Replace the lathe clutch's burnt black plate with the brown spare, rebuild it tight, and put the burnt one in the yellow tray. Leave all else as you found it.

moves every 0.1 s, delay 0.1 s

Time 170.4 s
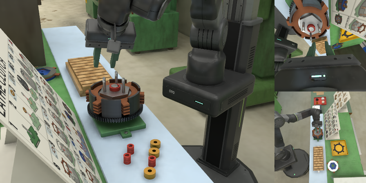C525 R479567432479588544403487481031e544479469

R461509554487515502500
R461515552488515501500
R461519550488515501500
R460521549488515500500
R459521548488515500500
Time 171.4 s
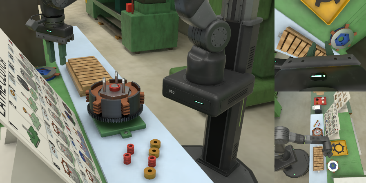C525 R437586482496599511409492540031e516480495

R469521530493511498500
R482520518496507499500
R493518508
R500510502500501500500
R501503500
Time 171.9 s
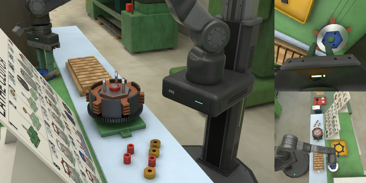C525 R423598496500600500417500555031e501489501

hold
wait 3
R502499499
R503499499
hold
hold
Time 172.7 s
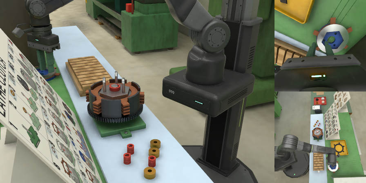C525 R423598496500600500417500556031e501489501

hold
R501508500
R501515500
R501513500
hold
R502500500
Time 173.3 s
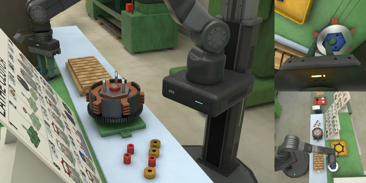C525 R423602496501600500417500556031e499491500

R502499500500499501469
hold
R501499500500500500500
hold
hold
